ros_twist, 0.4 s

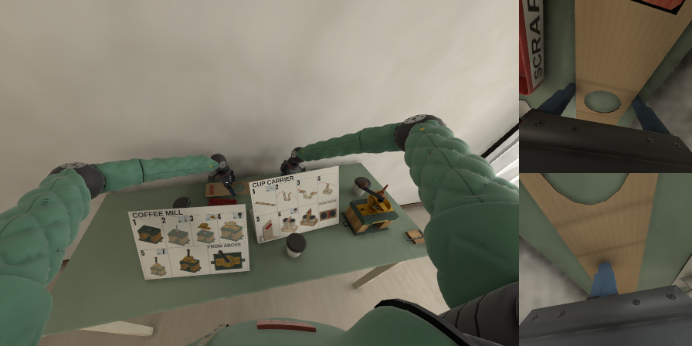R 851 -245 17, 0 44 -90, -100 0 0, 0. L 837 40 20, 0 -28 -96, 100 1 0, 103. Base. Camera 148 -13 799, 70 -10 -70, -14 -99 0

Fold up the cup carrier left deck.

right_twist: {linear: {x: 0.000, y: -0.002, z: -0.001}, angular: {x: 0.00, y: 0.00, z: 0.00}}
right_gripper: {position: 0.001}
left_twist: {linear: {x: 0.000, y: -0.022, z: 0.051}, angular: {x: 0.69, y: 0.01, z: -0.01}}
left_gripper: {position: 0.092}
cmd_vel: {linear: {x: 0.000, y: 0.000}, angular: {z: 0.000}}
